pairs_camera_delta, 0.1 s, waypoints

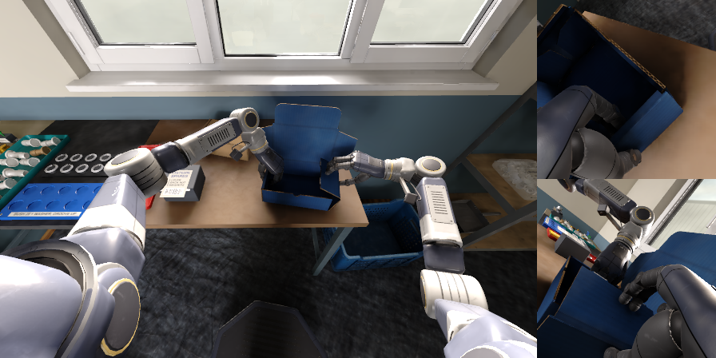R 220 -7 631, -62 33 71, -72 -60 -35, 52, tips 15 13 124, 24 80 125, 6 80 125, -10 40 66, -22 39 60. L -3 6 703, -14 59 80, -91 -39 12, 4, tips 15 -35 124, 20 -55 124, 7 -53 123, -10 -44 55, -22 -42 51. Base. Head 10 50. Camera 576, 0 -64 -77

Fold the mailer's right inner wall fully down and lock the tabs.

R: position x=-20 y=+12 z=+17 rotation rx=-1.9 ry=+2.8 rz=-7.1 grip=-1 thumb thumb_x=+0 thumb_y=+1 thumb_z=+0 index index_x=+0 index_y=+0 index_z=+0 middle middle_x=+0 middle_y=-1 middle_z=+0 ring ring_x=+0 ring_y=+0 ring_z=+0 little little_x=+0 little_y=+0 little_z=+0 | L: position x=+0 y=+1 z=+1 rotation rx=-0.2 ry=+0.2 rz=-0.2 grip=-3 thumb thumb_x=-4 thumb_y=-39 thumb_z=-22 index index_x=+0 index_y=+16 index_z=-7 middle middle_x=-1 middle_y=+11 middle_z=-5 ring ring_x=+0 ring_y=+1 ring_z=+1 little little_x=+1 little_y=+0 little_z=+0 | base forward=+0 left=+0 turn_left=+0.0 | head pan=-0.1 tilt=+0.0
